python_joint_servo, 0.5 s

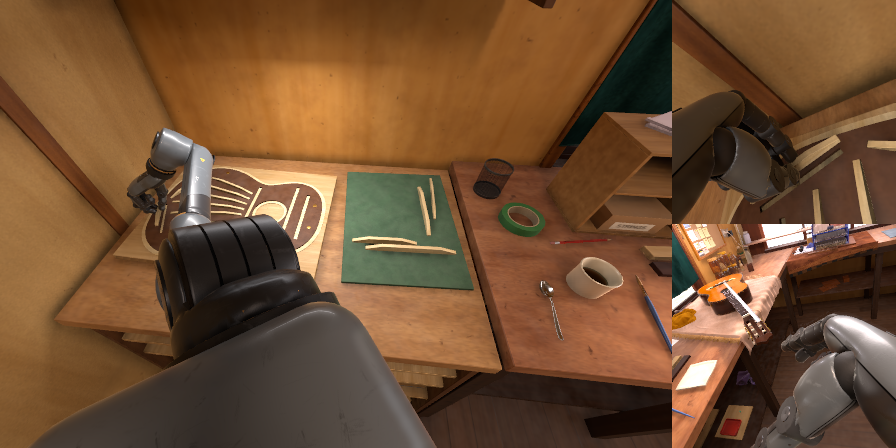R joints -40 60 64 118 -85 63 -129, 416 -426 1245, 47 60 -65, 77 -64 -3, 96, tips 17 -13 122, 29 106 123, 6 107 125, -18 107 121. L joints -20 40 71 60 -10 -94 86, -112 807 922, -8 -2 -100, 97 -24 -7, 2, tips 17 -38 123, 24 -57 124, 6 -57 124, -13 -42 57. Torso joints 724. Base. Head 62 48. Camera 86 70 1477, 31 59 -75, 89 -46 0
right.servo_j([-0.696, 1.049, 1.114, 2.068, -1.477, 1.098, -2.253])
right.gripper.move(0.096)
right.move_thumb(0.017, -0.013, 0.122)
right.move_index(0.029, 0.106, 0.123)
right.move_middle(0.006, 0.107, 0.125)
right.move_ring(-0.018, 0.107, 0.121)
left.servo_j([-0.350, 0.693, 1.230, 1.050, -0.177, -1.632, 1.498])
left.gripper.move(0.002)
left.move_thumb(0.017, -0.038, 0.123)
left.move_index(0.024, -0.057, 0.124)
left.move_middle(0.006, -0.057, 0.124)
left.move_ring(-0.013, -0.042, 0.057)
torso.move(0.724)
base.move(0.000, 0.000, 0.000)
head.move(1.091, 0.843)

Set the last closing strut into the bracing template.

right.servo_j([-0.694, 1.053, 1.111, 2.067, -1.479, 1.096, -2.250])
left.servo_j([-0.340, 0.672, 1.239, 1.045, -0.169, -1.631, 1.502])
left.gripper.move(0.000)
left.move_thumb(0.018, -0.051, 0.119)
left.move_index(0.023, -0.050, 0.122)
left.move_middle(0.006, -0.051, 0.121)
left.move_ring(-0.013, -0.041, 0.057)
